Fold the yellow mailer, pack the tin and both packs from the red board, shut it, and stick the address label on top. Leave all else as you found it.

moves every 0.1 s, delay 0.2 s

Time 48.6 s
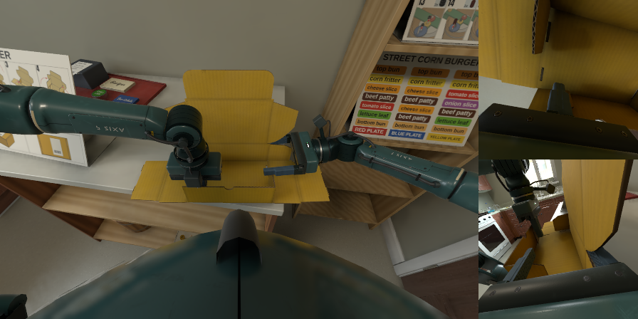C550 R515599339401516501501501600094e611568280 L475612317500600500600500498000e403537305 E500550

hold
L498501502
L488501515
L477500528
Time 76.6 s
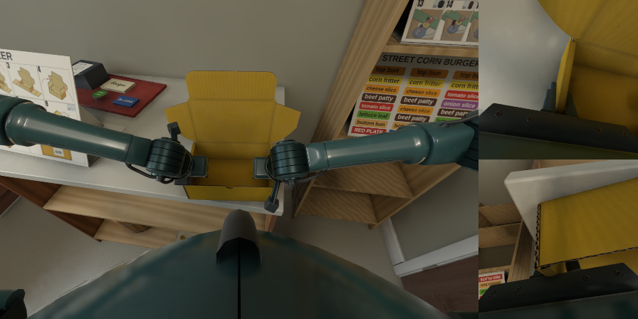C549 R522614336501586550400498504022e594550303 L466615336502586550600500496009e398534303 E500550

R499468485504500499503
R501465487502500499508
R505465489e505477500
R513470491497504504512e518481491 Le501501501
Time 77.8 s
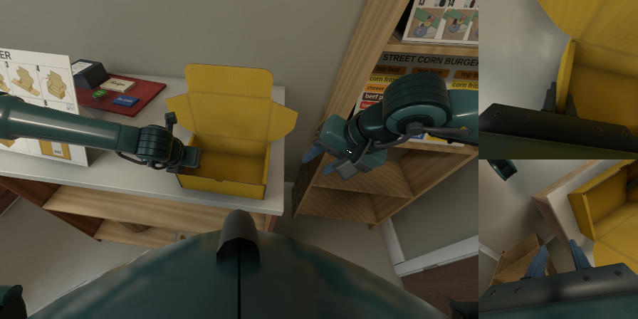C550 R542586321478593530414467538043e623538275 L463614344509586550598500482009e394530299 E500550

R532485493485515520500 L489501525501512500500e495501496
R532485493485515520504 L489501525500512500500e493505495
R531484493485515520500 L490500525500512500500e494507496
R531484493485515520504 L491500524501512500500e497505498
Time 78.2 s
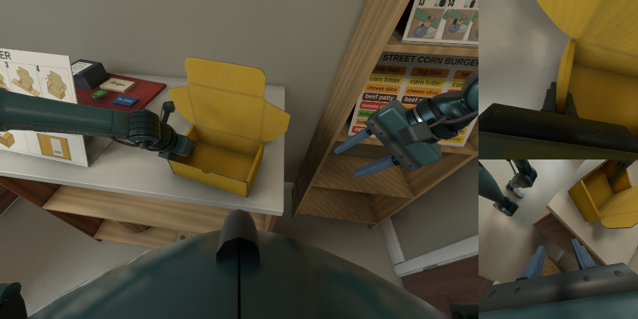C550 R558579317452586517442455567056e632537253 L459615356519586547592500462009e392529298 E500550

R532483493485515520500 L491499524500512500500
R525487495488511516500 L493499518500509500500
R511494498495505508500 L497499510
hold
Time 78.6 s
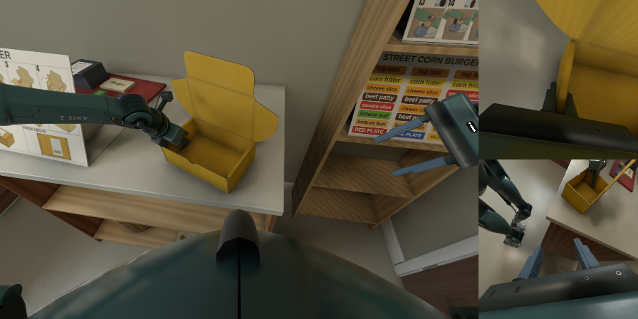C550 R571572314433573513470457585060e633535237 L455615365526587542585500448009e392530297 E500550

R499501500
hold
L500500499500501500513
hold
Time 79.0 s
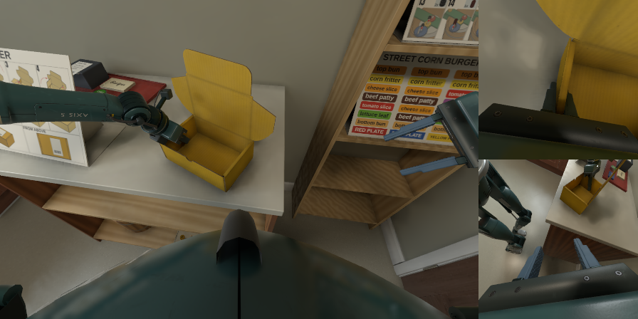C550 R574570314429569513476459588060e633535235 L454614368527587542583501445009e392530298 E500550

hold
R500500500 L500501500
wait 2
L497491496
L492474487
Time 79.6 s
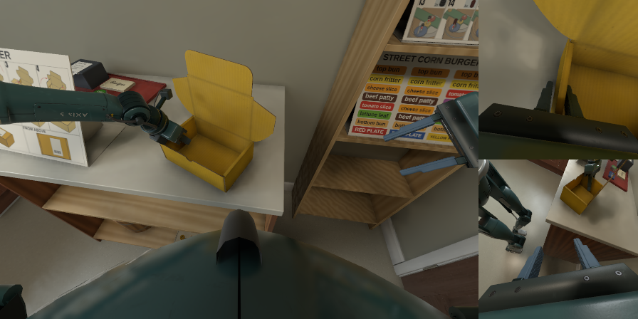C550 R574570314429569513476459588060e633535235 L454614367528587542583501444022e392530297 E500550

L487460484500500500508
L485456488
L486464492499493499508e487483482
L487477493498482497500e492486487
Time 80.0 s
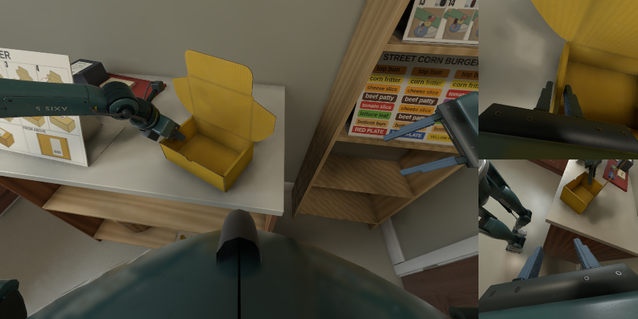C550 R574570314429569513476459588060e633535235 L452607364528587542583501444022e387526292 E500550

L487485492497474496506e495490491
L486487492496472496500
L486488492496472496506
L487489491496471496500
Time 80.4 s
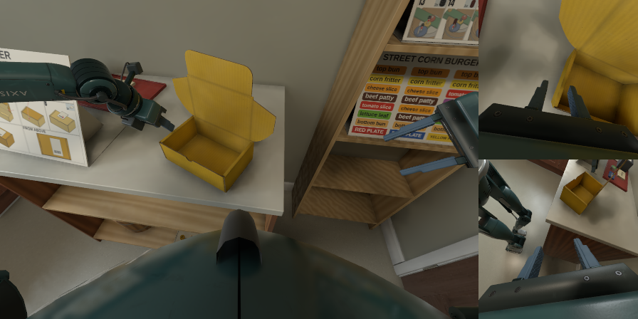C550 R574570314429569513476459588060e633535235 L445592360520587545594496465041e382520285 E500550

L487488491496471496505
L487488491496471496500
L487488491497472496505e502490498
L487488490497472496500
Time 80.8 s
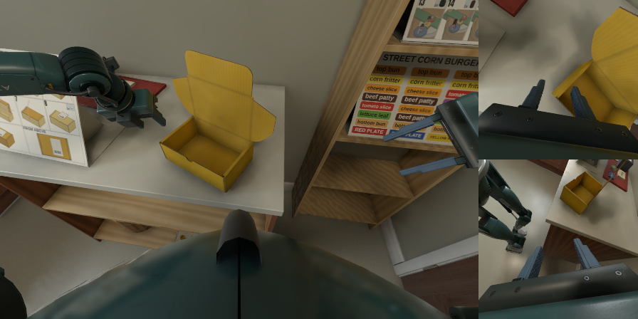C550 R574570314429569513476459588060e633535235 L439588356507588546600490503051e381518283 E500550

L487488490496472496506
L487488490496471496500
L488488490496471496506
L488488490496472496500
